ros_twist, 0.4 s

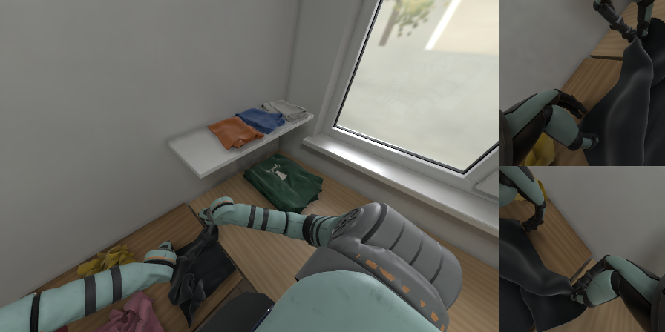R 441 -161 906, 1 0 -100, 98 20 1, 0, tips 11 29 105, 16 42 105, 4 41 106. L 427 -1 877, 0 0 -100, -99 10 0, 39, tips 13 -14 104, 18 -65 105, 3 -65 105. Base. Head -40 40. Camera 65 -56 1532, 57 -49 -65, -64 -76 1

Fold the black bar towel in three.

right_twist: {linear: {x: 0.000, y: 0.000, z: 0.000}, angular: {x: 0.00, y: 0.00, z: 0.00}}
right_gripper: {position: 0.000}
right_thumb: {thumb_x: 0.000, thumb_y: 0.000, thumb_z: 0.000}
right_index: {index_x: 0.000, index_y: 0.000, index_z: 0.000}
right_middle: {middle_x: 0.000, middle_y: 0.000, middle_z: 0.000}
left_twist: {linear: {x: 0.000, y: 0.001, z: -0.031}, angular: {x: 0.00, y: 0.00, z: 0.00}}
left_gripper: {position: 0.039}
left_thumb: {thumb_x: 0.000, thumb_y: 0.000, thumb_z: 0.000}
left_index: {index_x: 0.000, index_y: 0.000, index_z: 0.000}
left_middle: {middle_x: 0.000, middle_y: 0.000, middle_z: 0.000}
cmd_vel: {linear: {x: 0.000, y: 0.000}, angular: {z: 0.000}}
head: {pan: 0.00, tilt: 0.00}
